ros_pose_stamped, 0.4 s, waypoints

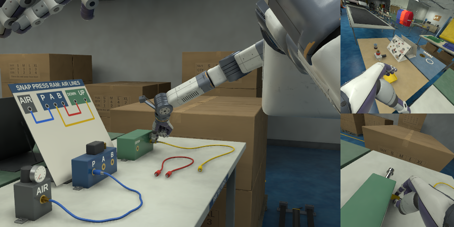R 652 -575 53, 39 0 -92, -2 -100 -1, 0, tips 14 40 122, 15 64 126, 7 45 63, -10 43 56, -22 42 51. L 320 492 445, 69 -26 -68, -27 -96 9, 96, tips 15 12 123, 21 -106 124, 4 -106 125, -13 -107 122, -28 -104 102. Base. Camera 59 804 387, 35 -93 -14, -94 -35 0
right_pose: {position: {x: 0.6524, y: -0.5747, z: 0.0530}, orientation: {x: -0.980, y: 0.013, z: -0.199, w: 0.001}}
right_gripper: {position: 0.0000}
right_thumb: {thumb_x: 0.0135, thumb_y: 0.0405, thumb_z: 0.1224}
right_index: {index_x: 0.0149, index_y: 0.0637, index_z: 0.1263}
right_middle: {middle_x: 0.0067, middle_y: 0.0450, middle_z: 0.0626}
right_ring: {ring_x: -0.0098, ring_y: 0.0430, ring_z: 0.0564}
right_little: {little_x: -0.0217, little_y: 0.0420, little_z: 0.0511}
left_pose: {position: {x: 0.3195, y: 0.4919, z: 0.4445}, orientation: {x: 0.909, y: -0.109, z: 0.390, w: 0.098}}
left_gripper: {position: 0.0960}
left_thumb: {thumb_x: 0.0150, thumb_y: 0.0120, thumb_z: 0.1231}
left_index: {index_x: 0.0211, index_y: -0.1056, index_z: 0.1242}
left_middle: {middle_x: 0.0040, middle_y: -0.1062, middle_z: 0.1253}
left_ring: {ring_x: -0.0126, ring_y: -0.1069, ring_z: 0.1215}
left_little: {little_x: -0.0282, little_y: -0.1044, little_z: 0.1022}
base: {forward: 0.0000, left: 0.0000, turn_left: 0.000}

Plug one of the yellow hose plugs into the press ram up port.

right_pose: {position: {x: 0.6513, y: -0.5773, z: 0.0530}, orientation: {x: -0.979, y: 0.018, z: -0.201, w: 0.002}}
right_gripper: {position: 0.0044}
right_thumb: {thumb_x: 0.0134, thumb_y: 0.0358, thumb_z: 0.1230}
right_index: {index_x: 0.0149, index_y: 0.0686, index_z: 0.1264}
right_middle: {middle_x: 0.0066, middle_y: 0.0451, middle_z: 0.0627}
right_ring: {ring_x: -0.0100, ring_y: 0.0422, ring_z: 0.0571}
right_little: {little_x: -0.0213, little_y: 0.0421, little_z: 0.0510}
left_pose: {position: {x: 0.3200, y: 0.4915, z: 0.4452}, orientation: {x: 0.909, y: -0.109, z: 0.389, w: 0.098}}
base: {forward: 0.0000, left: -0.0006, turn_left: 0.000}
